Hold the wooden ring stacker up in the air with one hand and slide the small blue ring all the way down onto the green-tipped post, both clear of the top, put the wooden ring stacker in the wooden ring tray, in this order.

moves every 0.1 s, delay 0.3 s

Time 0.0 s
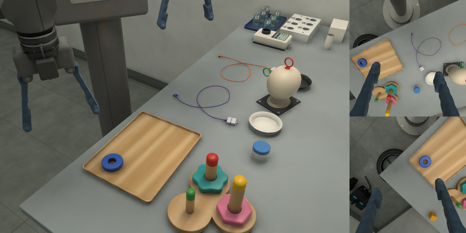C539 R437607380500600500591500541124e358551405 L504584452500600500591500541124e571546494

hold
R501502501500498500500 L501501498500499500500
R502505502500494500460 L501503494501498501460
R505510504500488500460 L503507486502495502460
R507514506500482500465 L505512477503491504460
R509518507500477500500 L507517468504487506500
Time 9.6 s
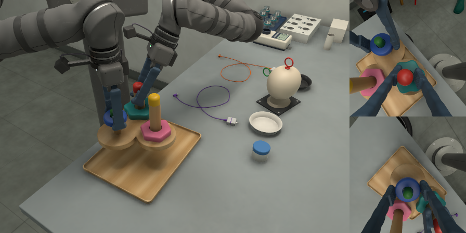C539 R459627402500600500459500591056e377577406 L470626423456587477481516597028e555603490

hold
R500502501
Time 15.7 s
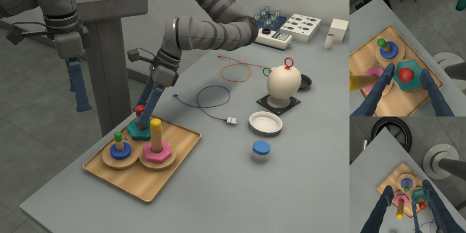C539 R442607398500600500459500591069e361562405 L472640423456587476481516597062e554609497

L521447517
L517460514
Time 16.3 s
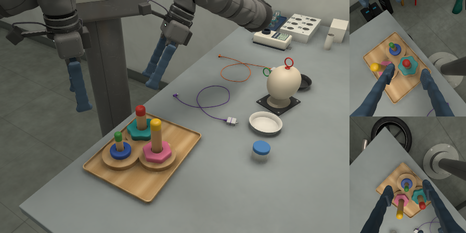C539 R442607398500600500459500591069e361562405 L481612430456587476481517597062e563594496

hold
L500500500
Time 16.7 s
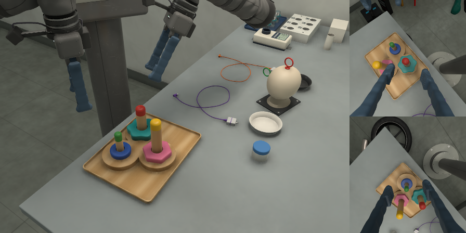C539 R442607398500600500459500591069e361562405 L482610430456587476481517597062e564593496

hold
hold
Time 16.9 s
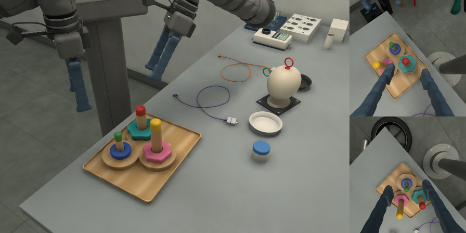C539 R442607398500600500459500591069e361562405 L482610430456587476481517597062e564593496

hold
hold
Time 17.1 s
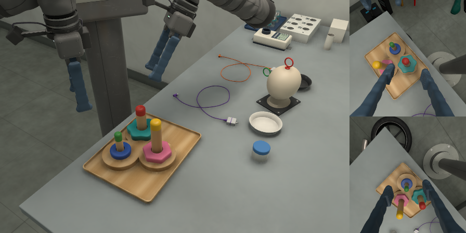C539 R442607398500600500459500591069e361562405 L482610430456587477481516597062e564593496

hold
hold
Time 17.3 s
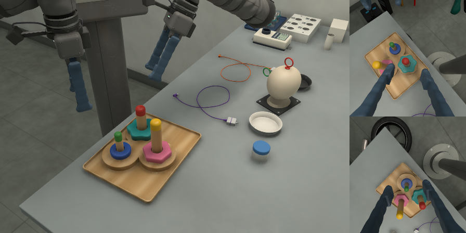C539 R442607398500600500459500591069e361562405 L482610430456587477481516597062e564593496

done
